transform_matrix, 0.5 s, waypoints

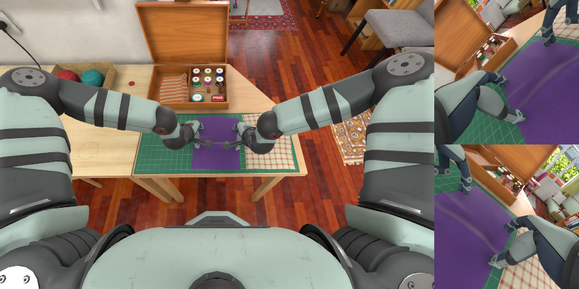R 449 -74 779, 3 21 -98, 100 -3 3, 67, tips 12 -1 104, 20 79 105, 5 79 105, -8 34 55. L 457 69 777, 1 -16 -99, -100 5 -1, 68, tips 13 1 105, 20 -79 105, 5 -79 106, -8 -34 56. Base. Head 0 62. Camera 119 0 1363, 47 0 -89, 0 -100 0
right matrix: 0.027 0.999 0.033 0.449 0.978 -0.033 0.208 -0.074 0.209 0.026 -0.978 0.779; gripper: 0.067; thumb: 0.012 -0.001 0.104; index: 0.020 0.079 0.105; middle: 0.005 0.079 0.105; ring: -0.008 0.034 0.055
left matrix: -0.047 -0.999 0.006 0.457 -0.986 0.045 -0.162 0.069 0.161 -0.013 -0.987 0.777; gripper: 0.068; thumb: 0.013 0.001 0.105; index: 0.020 -0.079 0.105; middle: 0.005 -0.079 0.106; ring: -0.008 -0.034 0.056
base: 0.000 0.000 0.000
head: -0.001 1.084

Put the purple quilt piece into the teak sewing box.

right matrix: 0.034 0.999 0.037 0.451 0.977 -0.041 0.208 -0.073 0.209 0.029 -0.977 0.767; thumb: 0.012 0.000 0.104; middle: 0.005 0.080 0.105; ring: -0.008 0.034 0.056
left matrix: -0.047 -0.999 0.010 0.458 -0.986 0.045 -0.160 0.068 0.160 -0.017 -0.987 0.766
base: 0.000 0.000 -0.001
head: -0.001 1.077
